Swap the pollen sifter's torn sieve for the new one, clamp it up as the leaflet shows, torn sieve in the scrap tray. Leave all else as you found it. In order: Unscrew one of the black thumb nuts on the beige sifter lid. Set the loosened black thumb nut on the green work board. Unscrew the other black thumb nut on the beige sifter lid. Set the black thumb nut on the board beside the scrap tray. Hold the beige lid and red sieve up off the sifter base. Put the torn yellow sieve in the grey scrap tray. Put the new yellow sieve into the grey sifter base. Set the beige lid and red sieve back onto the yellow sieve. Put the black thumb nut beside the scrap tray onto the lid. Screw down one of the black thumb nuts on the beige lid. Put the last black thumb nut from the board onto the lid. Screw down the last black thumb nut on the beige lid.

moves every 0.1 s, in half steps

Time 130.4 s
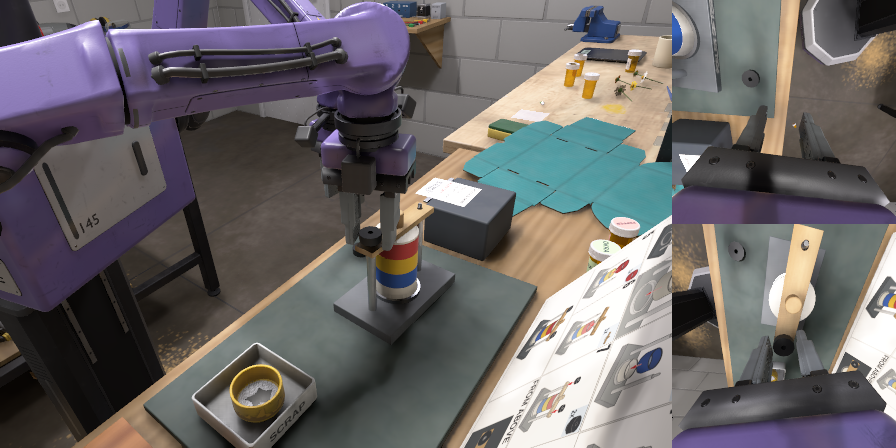C532 R507579364500600500597500475035e433522324 L498593416499600500428500569046e444491459

R500500500500352500500
R500500500500352500500
R498500500500352500500e498498498
R498500500500352500500
R500498498500352500500
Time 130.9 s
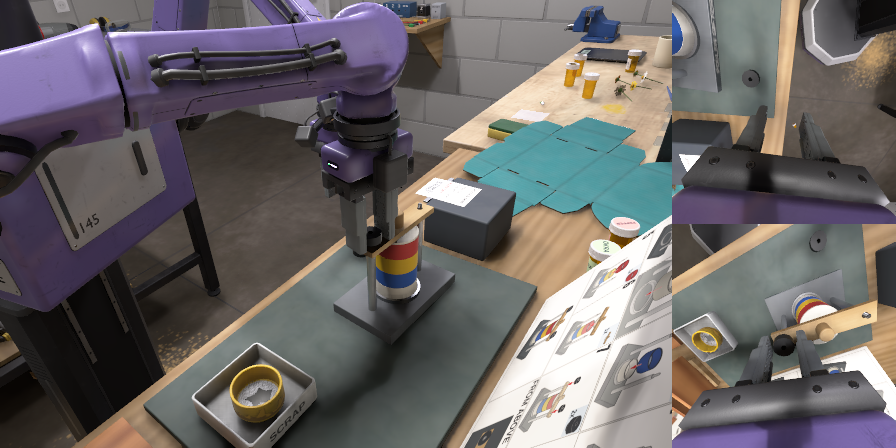C532 R507579364500600500572500570035e433522324 L498593416499600500428500569046e444491459

R500498500500376500500
R500500500500420500500
R500500500
hold
R500500500500498500484
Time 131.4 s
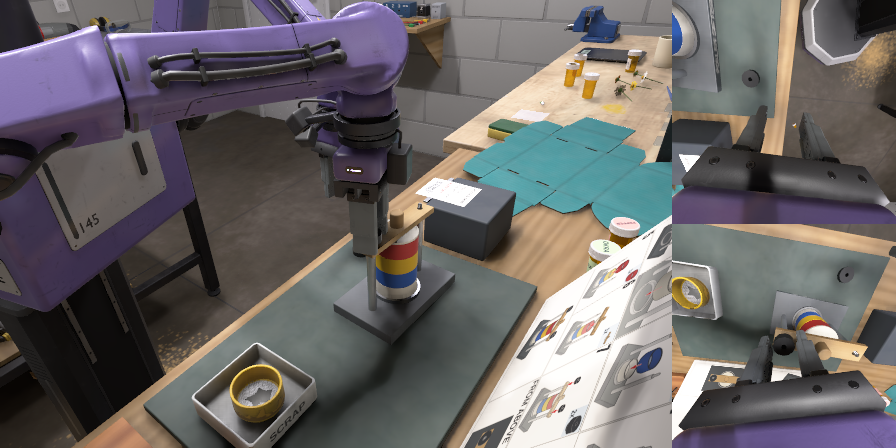C532 R507579364500600500534500594035e433522323 L498593416499600500428500569046e444491459

hold
hold
hold
R500500500500524500492
R500500500500568500500
R500500500500610500500
